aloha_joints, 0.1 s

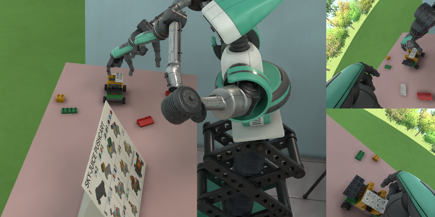R joints 132 59 -117 120 68 -59 65, 544 -171 122, -3 4 -100, 100 8 -2, 50, tips 16 3 123, 15 91 125, 7 44 74, -10 40 65, -21 39 59. L joints 121 46 -65 123 89 -93 54, 430 61 327, 1 1 -100, -91 42 0, 61, tips 15 5 124, 15 -98 125, 6 -44 74, -10 -40 66, -22 -39 59. Torso joints 141. Base. Camera 349 1708 1251, 0 -82 -57, -100 -6 8
[2.117, 0.797, -1.131, 2.145, 1.555, -1.619, 0.939, 0.64, 0.015, 0.005, 0.124, 0.015, -0.098, 0.125, 0.006, -0.044, 0.074, -0.010, -0.040, 0.066, -0.022, -0.039, 0.059, 2.301, 1.030, -2.045, 2.099, 1.194, -1.029, 1.134, 0.52, 0.016, 0.003, 0.123, 0.015, 0.091, 0.125, 0.007, 0.044, 0.074, -0.010, 0.040, 0.065, -0.021, 0.039, 0.059, 0.141, 0.000, 0.000, 0.000]

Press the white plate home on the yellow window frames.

[2.120, 0.796, -1.129, 2.144, 1.557, -1.622, 0.939, 0.64, 0.015, 0.004, 0.124, 0.015, -0.098, 0.125, 0.006, -0.044, 0.074, -0.010, -0.040, 0.066, -0.021, -0.039, 0.059, 2.361, 1.004, -2.045, 2.085, 1.391, -1.136, 1.045, 0.55, 0.017, 0.001, 0.124, 0.015, 0.094, 0.125, 0.007, 0.044, 0.074, -0.010, 0.040, 0.065, -0.021, 0.039, 0.059, 0.140, 0.000, 0.000, 0.000]
